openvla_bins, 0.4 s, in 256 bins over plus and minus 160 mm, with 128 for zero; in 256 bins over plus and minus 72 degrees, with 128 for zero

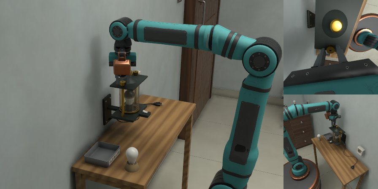R -80 -57 1633, -1 91 41, 100 0 2, 34. Camera 1662, 1 -91 -41

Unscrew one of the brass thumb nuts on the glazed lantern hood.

128 128 129 127 205 163 79
